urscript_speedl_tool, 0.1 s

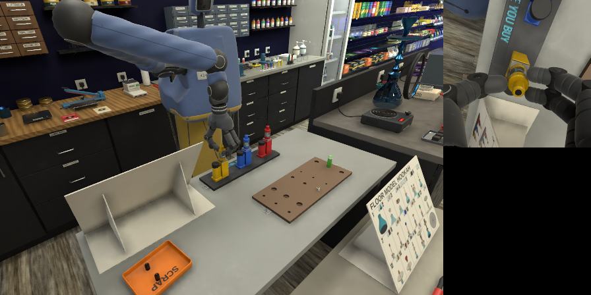R -26 504 889, 0 100 0, 81 0 -59, 23, tips 0 -24 159, 15 21 160, -15 22 160. Base. Camera 640, -3 48 88, 100 5 0

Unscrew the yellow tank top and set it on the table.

speedl(in_tool([0.000, 0.000, 0.000, 0.00, 0.00, 0.00]), a=5)
rq_move(225)
set_thumb([0.000, -0.020, -0.006])
set_index([0.000, 0.000, 0.000])
set_middle([0.000, 0.000, 0.000])
set_base([0.000, 0.000, 0.00])
